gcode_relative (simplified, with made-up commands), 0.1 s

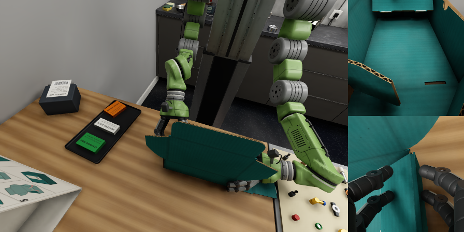R 582 -114 961, 70 20 -69, 1 -96 -27, 31, tips 19 -23 147, 18 24 146, -18 27 147, -18 -24 146. L 549 95 912, 0 -94 -35, -100 2 -5, 126, tips 19 85 139, 18 -88 137, -18 -83 140, -18 84 140. Base. Camera 879 -53 1427, -67 -15 -73, -30 95 9

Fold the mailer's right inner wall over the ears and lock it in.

T1 G91 G1 X-1.4 Y1.0 Z-1.4 A-5.5 B-2.2 C0.2 S22.2
T1 M100 (thumb) 0.0 1.2 0.0
T1 M100 (index) 0.0 -1.5 0.0
T2 M100 (thumb) 0.0 1.0 -0.2
T2 M100 (index) 0.0 -1.5 -0.6
T2 M100 (middle) 0.0 -1.2 -0.8
T2 M100 (ring) 0.0 2.6 -0.3
